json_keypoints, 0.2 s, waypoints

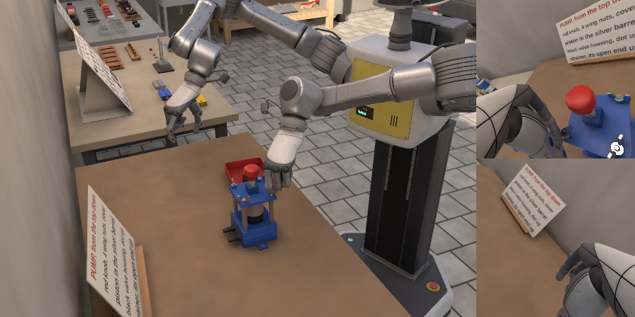R 649 -291 172, 0 0 -100, 100 0 0, 42, tips 12 11 130, 16 90 131, 7 47 80, -11 44 71. L 643 67 150, 0 0 -100, -92 -40 0, 0, tips 19 -44 122, 20 -57 123, 7 -49 68, -12 -46 60. Camera 1304 718 785, -55 -66 -51, -75 66 -5
{"right": {"points": [648.8, -291.7, 291.9, 617.9, -291.2, 171.9, 679.4, -291.3, 171.9], "thumb": [12.4, 10.8, 130.0], "index": [16.4, 90.3, 131.3], "middle": [7.0, 46.7, 80.3], "ring": [-10.6, 43.6, 71.2]}, "left": {"points": [643.3, 67.3, 270.5, 634.1, 63.2, 150.5, 652.5, 71.3, 150.5], "thumb": [18.6, -43.6, 121.6], "index": [19.6, -57.2, 123.1], "middle": [7.1, -48.6, 67.5], "ring": [-11.6, -46.4, 59.9]}}

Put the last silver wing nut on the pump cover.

{"right": {"points": [648.5, -291.5, 292.0, 617.9, -291.4, 172.0, 679.0, -291.5, 172.0], "thumb": [11.9, 10.8, 129.9], "index": [16.3, 89.6, 131.3], "middle": [7.0, 46.7, 80.4], "ring": [-10.6, 43.9, 70.4]}, "left": {"points": [644.3, 67.3, 267.6, 635.2, 63.1, 147.6, 653.7, 71.0, 147.6], "thumb": [20.4, -58.8, 114.1], "index": [22.5, -42.2, 114.8], "middle": [7.0, -47.8, 68.2], "ring": [-11.6, -46.5, 59.8]}}
